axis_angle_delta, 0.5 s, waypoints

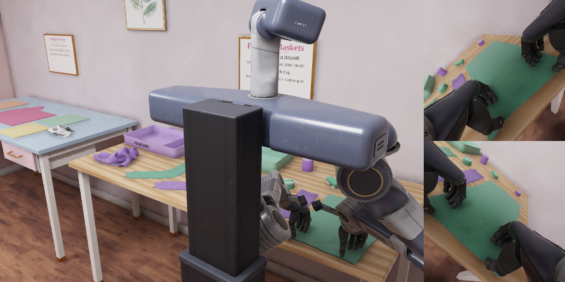R 388 -84 25, -1 7 -100, 99 15 0, 34, tips 15 22 125, 21 71 125, 4 71 125, -12 72 122, -27 74 109. L 389 78 24, -2 -6 -100, -98 19 0, 34, tips 15 -22 125, 21 -71 125, 4 -71 125, -12 -72 122, -27 -74 109. Base. Camera -668 -458 751, 71 62 -32, 65 -76 -2

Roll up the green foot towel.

right position: -0.1 0.0 -0.7; rotation: -0.60 0.41 0.69 0.5; gripper: 3.4; thumb: 0.0 0.0 0.0; index: 0.0 0.0 -0.1; middle: 0.0 0.0 0.0; little: 0.0 0.1 0.0
left position: 0.0 -0.2 -0.6; rotation: -0.11 -0.15 0.98 0.5; gripper: 3.5; thumb: 0.0 0.0 0.0; index: 0.0 0.0 0.0; middle: 0.0 0.0 0.0; little: 0.0 -0.1 0.0
base: 0.0 0.0 0.0
